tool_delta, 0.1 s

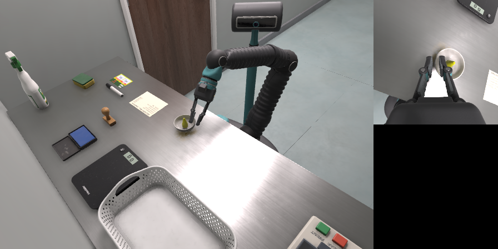R -38 683 715, -41 71 -57, -91 -25 34, 15. Camera 730, -7 70 71, 99 10 0

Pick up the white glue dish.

R495500507500500500500
